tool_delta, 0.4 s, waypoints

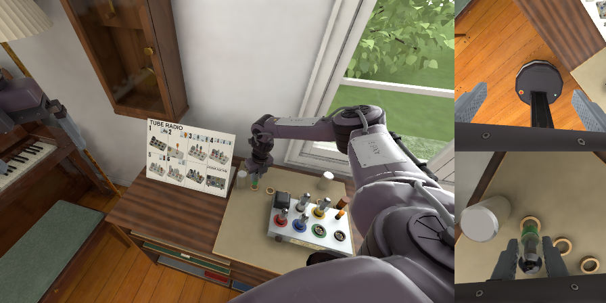R 130 697 515, 0 100 0, 91 0 40, 30. L -331 249 236, 0 100 0, 88 0 48, 110. Base. Head -29 46. Camera 798, 0 72 69, 100 0 0

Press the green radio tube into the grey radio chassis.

R475509410500500500486 L499500500500500500500 B500500500 E500500
